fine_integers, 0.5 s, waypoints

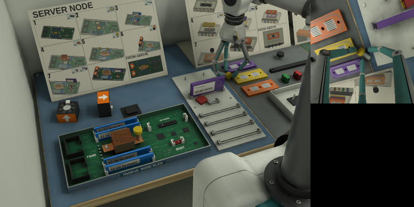R 661 -301 862, 0 -1 -100, 75 66 -1, 36, tips 0 -24 199, 21 12 199, -21 12 199. Camera -167 242 1575, 71 -23 -66, -33 -94 -2
66055,-30113,86238,13020,28558,-235,3609,0,-2428,19948,2105,1245,19909,-2123,1243,19929

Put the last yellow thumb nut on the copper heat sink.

66054,-30082,85905,13026,28553,-236,2726,0,-1924,19939,1805,1045,19909,-1723,1043,19929
